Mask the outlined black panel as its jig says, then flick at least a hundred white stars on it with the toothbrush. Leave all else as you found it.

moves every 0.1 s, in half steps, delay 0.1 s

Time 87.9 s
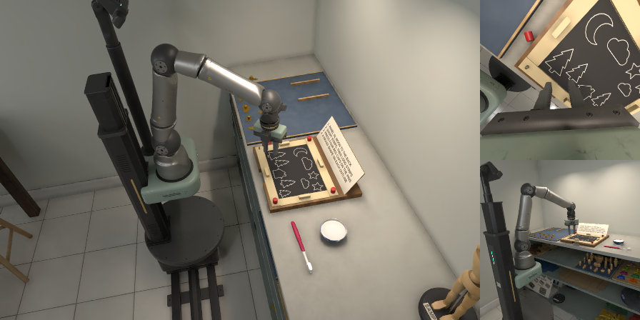C545 R511738490500600500588500453030e428646509

R499504581502466501500
R499512575502466501500
R497520563500466500500
R497526546500466500500
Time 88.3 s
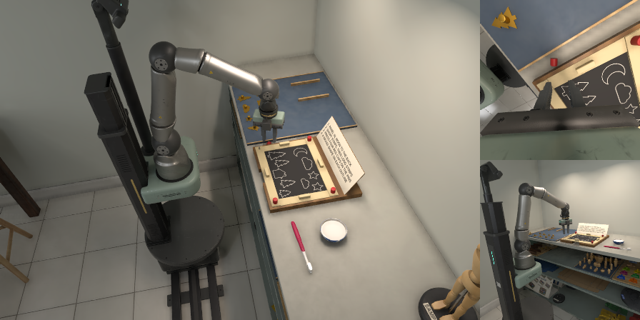C545 R511740509500600500598500481030e427646512

R499528530500470500500
R501528515500478500500
R499522508500486500500
hold
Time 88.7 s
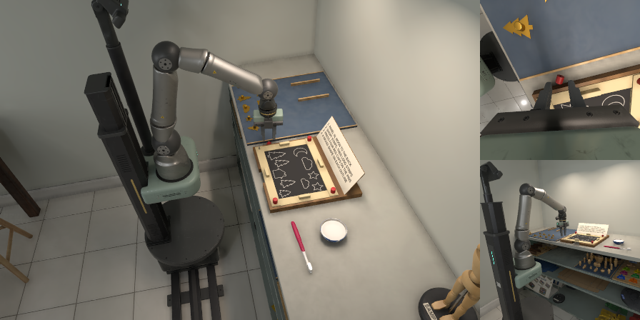C545 R510745515500600500600500500030e429646513

R500502500
hold
hold
R501514498
R501530498
